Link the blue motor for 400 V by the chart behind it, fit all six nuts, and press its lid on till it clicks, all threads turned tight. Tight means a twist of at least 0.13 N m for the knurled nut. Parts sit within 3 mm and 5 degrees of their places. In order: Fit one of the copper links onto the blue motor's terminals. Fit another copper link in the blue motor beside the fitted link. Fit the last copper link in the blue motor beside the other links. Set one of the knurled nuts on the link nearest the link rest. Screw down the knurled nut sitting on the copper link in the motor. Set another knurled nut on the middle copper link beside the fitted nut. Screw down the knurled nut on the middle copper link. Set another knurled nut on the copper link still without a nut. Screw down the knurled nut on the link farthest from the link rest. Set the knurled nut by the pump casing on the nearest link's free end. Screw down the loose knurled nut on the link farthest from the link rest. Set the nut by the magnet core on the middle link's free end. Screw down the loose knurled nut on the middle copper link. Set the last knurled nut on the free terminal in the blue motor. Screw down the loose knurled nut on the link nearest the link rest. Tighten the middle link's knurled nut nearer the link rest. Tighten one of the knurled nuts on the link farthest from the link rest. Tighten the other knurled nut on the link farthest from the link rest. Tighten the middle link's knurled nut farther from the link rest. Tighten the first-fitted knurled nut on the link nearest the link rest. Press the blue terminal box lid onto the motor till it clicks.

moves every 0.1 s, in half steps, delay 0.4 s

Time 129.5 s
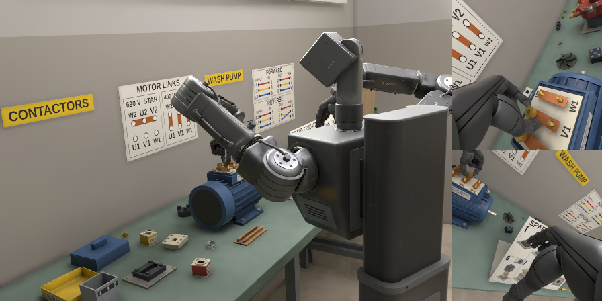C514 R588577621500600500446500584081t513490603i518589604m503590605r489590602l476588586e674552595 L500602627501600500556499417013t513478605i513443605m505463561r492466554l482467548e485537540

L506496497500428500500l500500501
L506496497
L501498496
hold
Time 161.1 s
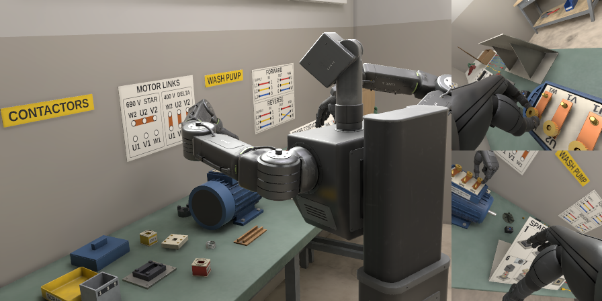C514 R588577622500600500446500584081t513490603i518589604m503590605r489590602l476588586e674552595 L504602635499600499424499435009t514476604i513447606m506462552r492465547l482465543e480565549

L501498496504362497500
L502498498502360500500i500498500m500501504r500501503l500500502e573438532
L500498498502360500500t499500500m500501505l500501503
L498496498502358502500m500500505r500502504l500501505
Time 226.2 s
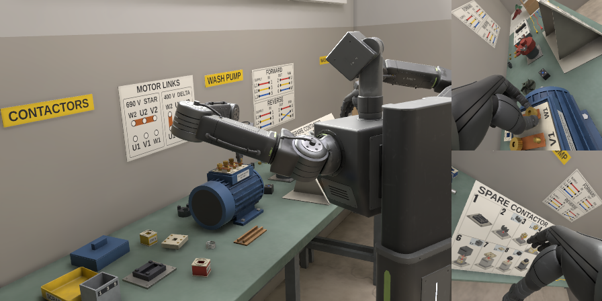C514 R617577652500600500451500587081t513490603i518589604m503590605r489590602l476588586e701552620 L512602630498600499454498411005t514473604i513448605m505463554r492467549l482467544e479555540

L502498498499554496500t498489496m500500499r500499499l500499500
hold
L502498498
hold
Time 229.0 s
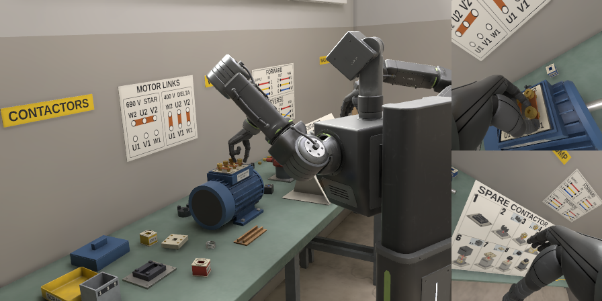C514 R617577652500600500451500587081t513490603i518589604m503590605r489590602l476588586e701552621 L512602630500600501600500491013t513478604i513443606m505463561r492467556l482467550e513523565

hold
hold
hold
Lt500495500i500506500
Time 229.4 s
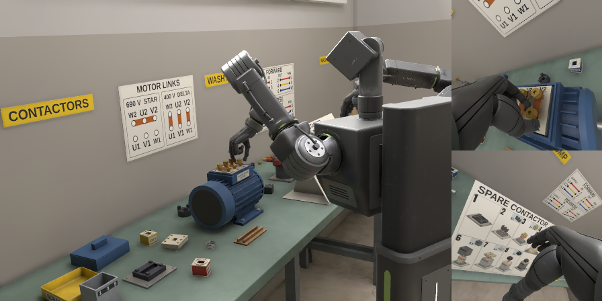C514 R617577652500600500451500587081t513490603i518589604m503590605r489590602l476588586e701552621 L512602630500600501599500514013t513478604i513443606m505463562r492466556l482467550e516524568

hold
Lt500495500i500507500
L500498498500508500500t500495500i500502499
L500498498500544500500t500498499i501505498e486492476
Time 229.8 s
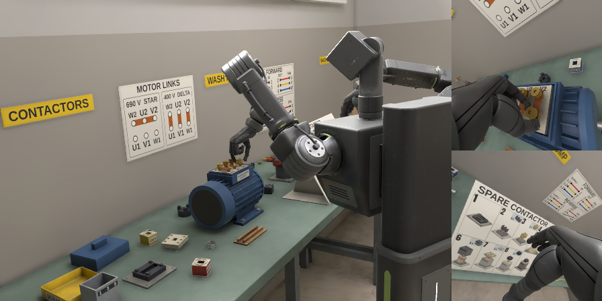C514 R617577652500600500451500587081t513490603i518589604m503590605r489590602l476588586e701552621 L512602630499600501599500514012t513477605i513444606m505463562r492467556l482467550e516524568

L498498498500586500500t501493498i502510497m500500499r500500499l500500499
L497498496500618500500t501489496i502515495m500500497r500500497l501500498e428502424
L499498496500632500500t501487496e392534411
L502500498500634500500m500500497l501499498e363580407
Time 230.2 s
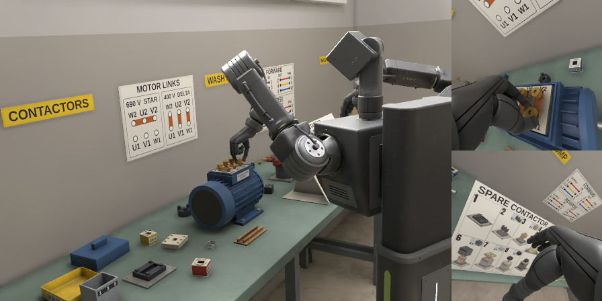C514 R617577652500600500451500587081t513490603i518589604m503590605r489590602l476588586e701552621 L512602630500600500599500512006t513474605i513447606m505463562r492467556l482467550e515523567

L502498498500636500500i502513496m500500497r500500498l501500498e360608404
L500498498502636500500r500500498l500500498
L497498496502636500500m500500497r500500498l500500498
L498498498502634500500
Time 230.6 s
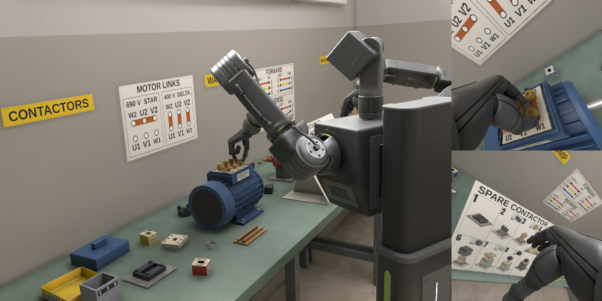C514 R617577652500600500451500587081t513490603i518589604m503590605r489590602l476588586e701552621 L512602630500600499582500442005t513473604i513448605m505463560r492467553l483467548e500527554

L500498498502634500500i502514495m500500498r500500498l500500498
L498498498502636500500m500500498r500500498
L498498498502636498500
L498498500502636498500m500500498r500499498l500499499e486566539
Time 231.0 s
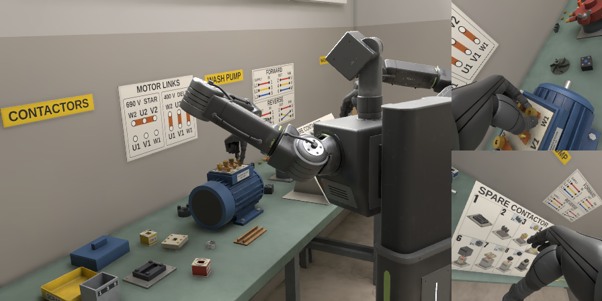C514 R617577652500600500451500587081t513490603i518589604m503590605r489590602l476588586e701552621 L512602630500600499518499402005t513473604i513448606m505463556r492467551l482467545e484542540

L500498500501638496500
L502498500501638496500e512538583
L502498498501632496500
L504498497499596496500
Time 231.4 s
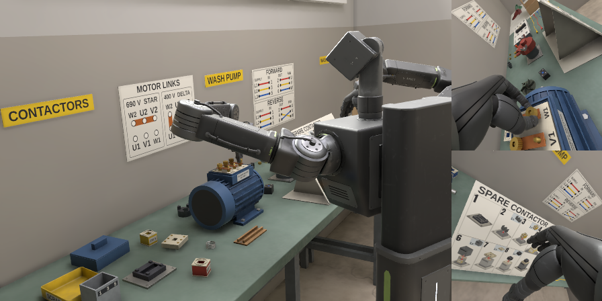C514 R617577652500600500451500587081t513490603i518589604m503590605r489590602l476588586e701552620 L512602630498600499454498411005t513473604i513448606m506463554r492467549l482467544e479555540

L502498498499554496500t498489496m500499499r499499499l500499499
hold
hold
hold
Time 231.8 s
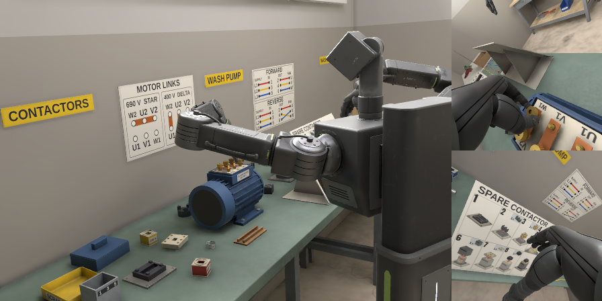C514 R617577652500600500451500587081t513490603i518589604m503590605r489590602l476588586e701552621 L512602630499600501404499472005t514473604i513448606m506463553r492466548l482466543e481560552

hold
Lt499494498i501507498
L502498498500494500500t501500500i500499500
L500498498500458502500t500501500e491486469
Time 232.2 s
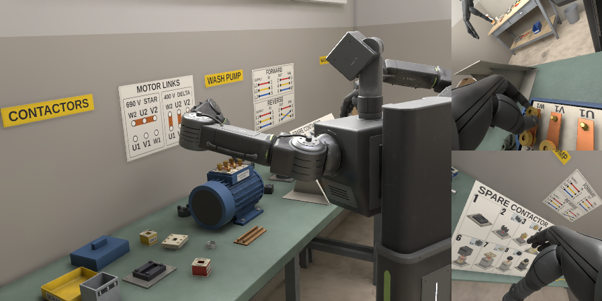C514 R617577652500600500451500587081t513490603i518589604m503590605r489590602l476588586e701552620 L512602630500600501402500481006t513473604i513448606m506462552r491465547l482465542e482561555

L500498498500416502500t500501500i500498500
L499498496500384500500t500502500i500498500
L501498496502370498500t500503500i500498500e490454419
L501498496504366497500i500497500
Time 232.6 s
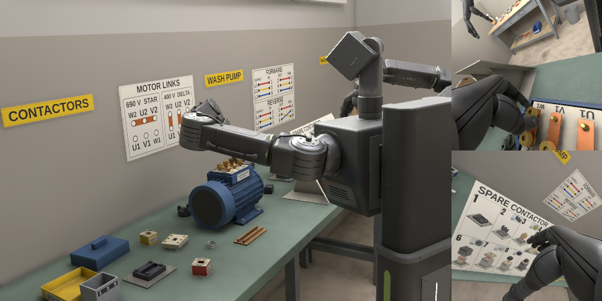C514 R617577652500600500451500587081t513490603i518589604m503590605r489590602l476588586e701552620 L512602630499600500405499470008t514474604i513446606m506462552r491465547l482465542e482561554

L503498495504364497500m500500502r500500501l500500501
L503498495504366497500m500501505l501502502e519440477
L504496497504364497500t499501500r500501505l500501503e521452505
L502496500504364499500m500500505r500501504l500502505
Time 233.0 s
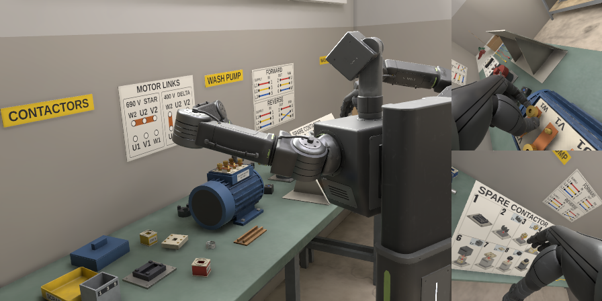C514 R617576651500600500451500587081t513490603i518589604m503590605r489590602l476588586e701552621 L511603630498600499449498414012t514477604i513443606m506462552r491465547l482465542e480554541

L500496502504362499500i500501499m500500502
L500496502504362501500m500500502r500500504l500500503e556440579
L502496500502362502500m500500502r500500504l501500501e576430592
L502496498500362502500r500500503l501500501e610412599
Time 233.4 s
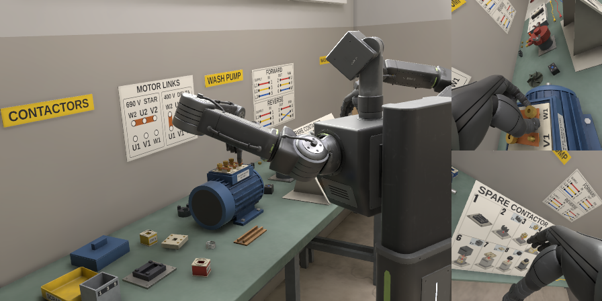C514 R617577652500600500451500587081t513490603i518589604m503590605r489590602l476588586e701552621 L512603629500600499522499402013t513478604i513442606m506463558r491466551l481467547e483544539

L502498498500362502500m500500502l501500501e641402602
L500496498499360504500l500500501e652418601
L500494498501366504500m500500502l500500501e639448593
L502494498501404504500
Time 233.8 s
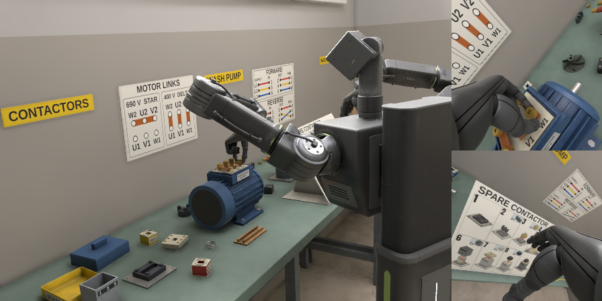C514 R617577652500600500451500587081t513490603i518589604m503590605r489590602l476588586e701552621 L512603630502600500584499445013t513478604i513443605m506463560r491466555l482467549e494534552

L502496498500446502500
hold
hold
hold
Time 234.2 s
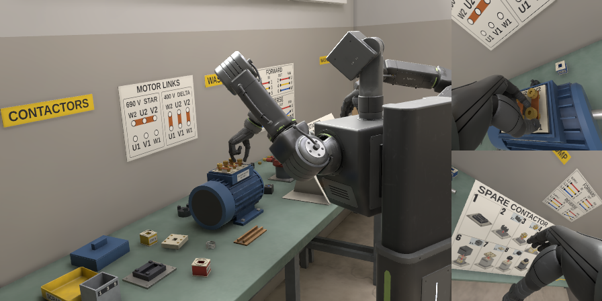C514 R617577652500600500451500587081t513490603i518589604m503590605r489590602l476588586e701552621 L512602630499600501600500509013t513478604i513443605m506463562r491466555l482467550e515523566

hold
L502500498t500495500i500503500
hold
L499500496500502500500i500503500
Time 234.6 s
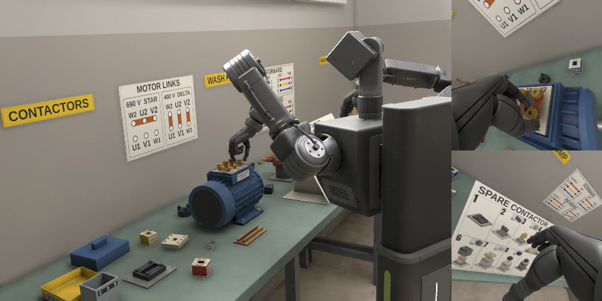C514 R617577652500600500451500587081t513490603i518589604m503590605r489590602l476588586e701552621 L512602630499600501599501514013t513478604i513443605m506463562r491466555l482467550e517523568

L499500496500510500500t500496500i500503500
L497500496500544500500t500501500i500502500e484490474
L497500496500584500500t500496499i500503499
L499498496500616500500t500491497i501508498m500500498r500500498l501500498e422506425
